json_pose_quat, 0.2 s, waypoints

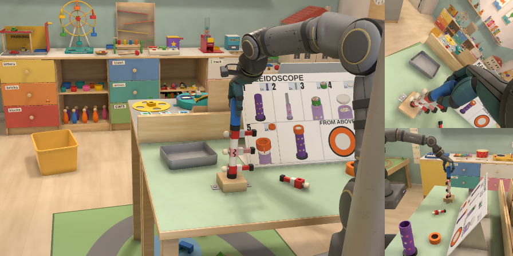R 555 -14 228, 0 -1 -100, 97 -23 0, 26, tips 13 17 105, 18 56 106, 4 54 105. Base. Camera -361 519 547, 86 -38 -34, -40 -92 3
{"arm": {"position": [0.555, -0.014, 0.228], "rotation": [0.003, 0.784, 0.621, -0.001], "gripper": 0.026, "thumb": [0.013, 0.017, 0.105], "index": [0.018, 0.056, 0.106], "middle": [0.004, 0.054, 0.105]}, "base": [0.000, 0.000, 0.000]}

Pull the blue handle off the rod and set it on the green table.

{"arm": {"gripper": 0.009, "thumb": [0.014, 0.033, 0.101], "index": [0.017, 0.044, 0.102], "middle": [0.004, 0.050, 0.104]}}
